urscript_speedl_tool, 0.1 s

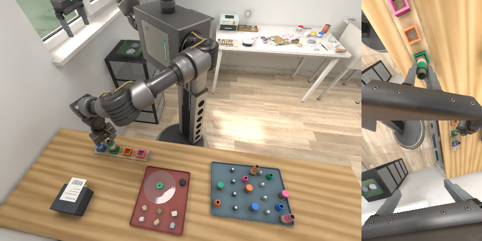R -467 295 784, -6 100 7, -23 5 -97, 110. L -397 753 456, 0 100 0, -69 0 -73, 25. Base. Camera 1646, -1 78 63, 100 2 0

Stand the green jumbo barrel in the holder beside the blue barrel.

speedl(in_tool([0.000, 0.000, 0.000, 0.00, 0.00, 0.00]), a=5) # right
rq_move(0) # right
speedl(in_tool([-0.001, -0.001, 0.055, 0.00, 0.00, 0.00]), a=5) # left
rq_move(252) # left
set_base([0.000, 0.000, 0.00])
